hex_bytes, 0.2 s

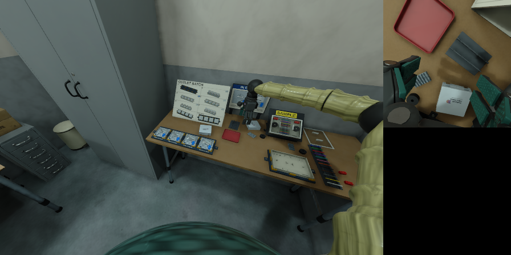R 370 534 724, -1 100 0, 10 1 100, 96. Base. Camera 1435, 0 65 76, 100 0 0

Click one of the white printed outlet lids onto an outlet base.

6089078378067F67B2240800800800
